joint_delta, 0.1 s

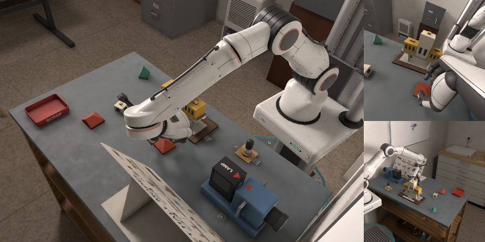R joints 7 43 75 -61 122 138, 578 -174 49, 0 -28 -96, -100 -4 1, 23, tips 22 36 167, 23 97 165, 9 62 101, -14 57 90, -30 56 81. Torso joints 429. Camera 964 373 849, -44 -52 -73, -80 60 6

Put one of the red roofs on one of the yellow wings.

R502496505506492503493t501504499i501496499m500500496r500500496l501501496
